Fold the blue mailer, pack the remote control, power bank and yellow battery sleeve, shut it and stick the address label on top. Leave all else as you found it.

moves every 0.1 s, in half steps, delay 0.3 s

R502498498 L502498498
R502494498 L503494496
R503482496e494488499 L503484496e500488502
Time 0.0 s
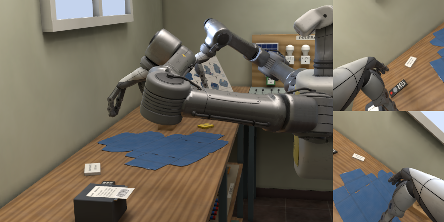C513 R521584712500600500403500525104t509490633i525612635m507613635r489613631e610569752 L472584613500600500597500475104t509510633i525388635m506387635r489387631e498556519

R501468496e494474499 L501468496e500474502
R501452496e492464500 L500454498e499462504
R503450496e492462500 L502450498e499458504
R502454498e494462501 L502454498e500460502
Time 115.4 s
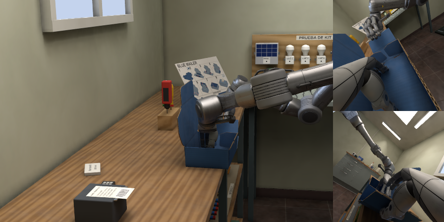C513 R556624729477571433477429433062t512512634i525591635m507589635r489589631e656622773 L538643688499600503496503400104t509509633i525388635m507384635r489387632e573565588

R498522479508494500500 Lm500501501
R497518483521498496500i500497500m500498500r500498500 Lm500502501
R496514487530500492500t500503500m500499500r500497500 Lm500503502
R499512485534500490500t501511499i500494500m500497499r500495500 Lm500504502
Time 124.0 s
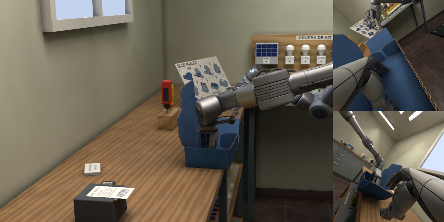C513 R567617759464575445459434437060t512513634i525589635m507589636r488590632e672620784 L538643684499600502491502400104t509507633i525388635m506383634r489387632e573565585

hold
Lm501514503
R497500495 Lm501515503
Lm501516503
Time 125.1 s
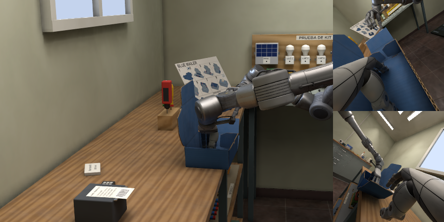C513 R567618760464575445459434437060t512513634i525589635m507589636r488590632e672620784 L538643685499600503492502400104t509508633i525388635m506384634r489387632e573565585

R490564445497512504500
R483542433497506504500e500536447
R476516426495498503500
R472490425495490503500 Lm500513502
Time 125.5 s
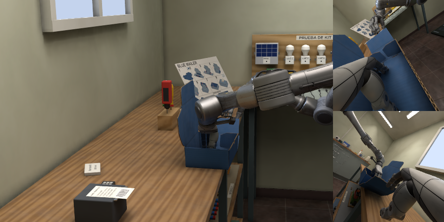C513 R566627754461574446456433440060t512513634i525589635m507589636r488590632e675625779 L538642684499600503492503400103t509507633i525388635m507389635r489387632e573565585

R472480425497486504500
R472476427498482502500
R470474427498480502500 Lm500512502
R469476429498476500500 Lm500512503
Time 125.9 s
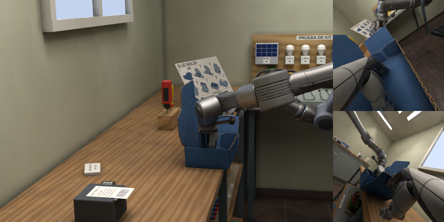C513 R561629740460572442459430441060t512513634i525589635m507589636r488590632e673630770 L538642684499600503492503400103t509507633i525388635m507389635r489387632e573565585

R471480431500476500500 Lm500511503
R475490440500476500500i500502500m500501500
R478500449498478502500i500503500 Lm500510502
R484512458496482501500t500497500i500506500m500503500r500503500
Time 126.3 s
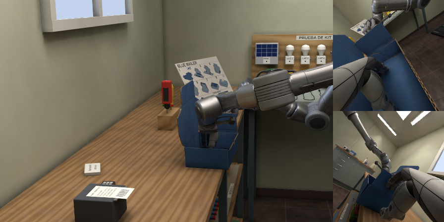C513 R556625725469570436469429437059t512513634i525588635m507589636r488590632e661628767 L538642684499600503492503400103t509507633i525388635m507389635r489387632e573565585

R489520465496486501500i500507500 L504528489m500510502
R493524472502492498500t500498500m500501500r500501500 Lm500509502
R494524476515496497500i500499500m500502500
R496520481528500493500t500503500i500495500m500498500r500497500 Lm500508502
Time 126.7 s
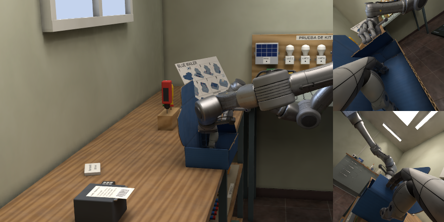C513 R552625715478569431479427435063t512511634i525591635m507590635r488591632e651624764 L538642684499600503492503400102t509507633i525388635m507389636r489387632e573565585

R495516483534500490500t500506500i500497500m500499500
R495512485537500489500t500509500i500497500m500497500r500495500 Lm500508502
R493518482539500487500t500508500i500497500m500496501 Lm500508502
R494526478544500486500t500508500i500495501m500495502r500496500
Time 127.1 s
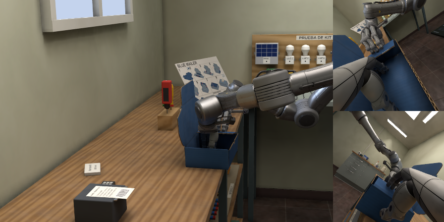C513 R551629712482577438479436426063t512512634i525590635m507591634r488590632e648623763 L538642684499600503492503400102t509507633i525388635m507389636r489387632e573565585

R492536476546500485500t500507499i499494500m499494501r500496500
R492546476548500483500t500508499i499493501m499494502r500496500
R494556478548502483500t500508499i499492501m499494502r500496500 Lm500509501
R495564485548502483500t500508499i499493502m500495502r500496500
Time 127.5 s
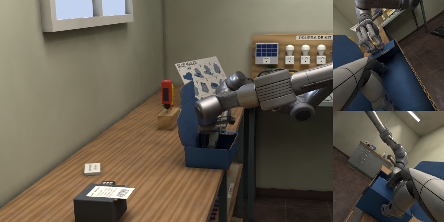C513 R551627711486588455476453415053t514520634i525589634m507589633r488586632e643618767 L538642684499600503491503400102t509505633i525388635m506387636r489387632e573565585

R492506498498500500500t500511498i499495502m500497502r500496500 L492506498500500498500m501511501
Rt501515497i500497502
Rt501518497i500496500m500499501r500498500 Lm501509500
Rt501516497i500494499m500496500r500497500 Lm500506500
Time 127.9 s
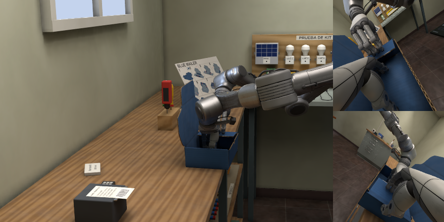C513 R551626710493597478474477406042t513519634i524578633m506577632r489581632e636611768 L538642683498600503491503400102t510505634i525388635m505386636r489387632e574566585

Rt501517496i500493499 Lm500504499
Rt501519496i500492499m500495500 Lm500502499
R503506496t501520496i500492499m500494500r500499500
Rt502521495i499492499 Lm500499500
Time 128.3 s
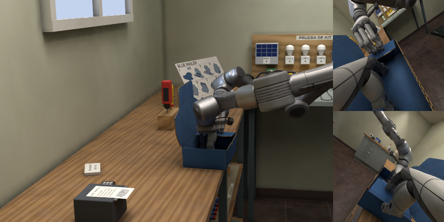C513 R550626710491595469474468409038t514525634i524578634m507579634r489577632e638613768 L536642683499600504491504400101t509507633i525388635m507393636r489387632e574566584

Rt502523494i499491498m500493499r500498500 Lm500498500
Rt502524493i499490498m500493499r500497500 Lm500497500
Rt502520495i500493499m500494499 Lm500496500
Rt501518496i500495500m500496500 Lm499494500
Rt501515497i500497500 Lm499493500
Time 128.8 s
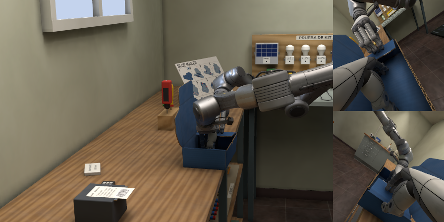C513 R550626710491595469474468409034t514525634i524575634m507577634r489575632e638613768 L536642683499600503491503400100t509507633i525388635m507393636r489387632e574565584

Rt501512497i500499500m500498500 Lm499492499
Rt501509498i501500500m500499500
Rt500506499i501502500 L505506503m500491499
Rt500505500m500500501 Lm500490499
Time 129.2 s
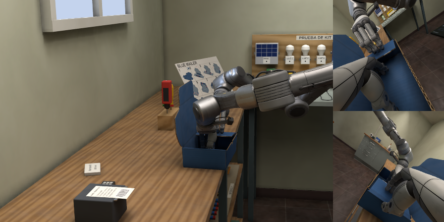C513 R550626710491595469474468409033t514526634i524574634m507576634r489573632e638613768 L536642683499600504491503400100t509506633i525388635m507392636r489387632e574565584

Rt500505499i500502501 Lm500489499
Rt500506499 Lm500489498
Rt500505499 Lm499489498
Lm499489498
Ri500503501
Rt500504500
Rm500501501 Lm500491498
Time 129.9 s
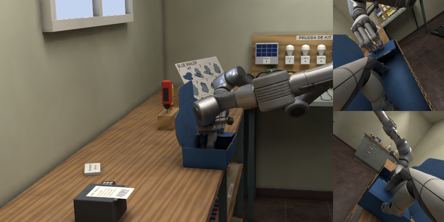C513 R550626710491595470474468409035t514524634i524575635m507575634r489573632e638613768 L536642683499600503491503400102t509506633i525388635m506389636r489387632e574565584

Rt500503500i500504501 L504504503496502497500
Rt500503499 L502504500495504497500
Rm500502501 L499502494495504497500
Rt500502499 L494502487495504497500m501495499
Rt500503500 L494504480
Rt500504499i500501500m500499500 L492504478m501501500
